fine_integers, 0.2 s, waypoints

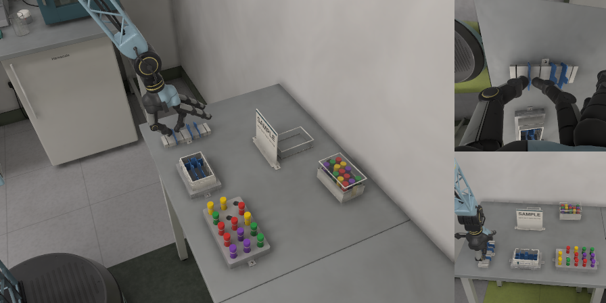R 671 4 54, 15 -2 -99, 98 -12 15, 6, tips 0 -15 176, 30 124 157, 0 13 178, -30 124 157. Base. Camera 349 -1009 910, 34 65 -68, 86 -50 -5
67100,383,5445,22650,20064,1492,550,0,-1540,17613,3034,12440,15668,0,1340,17801,-3034,12423,15732,0,0,0

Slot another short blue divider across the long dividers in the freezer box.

67088,396,5463,22646,20064,1500,0,0,-940,17613,3034,12467,15675,0,840,17801,-3034,12450,15776,0,0,0
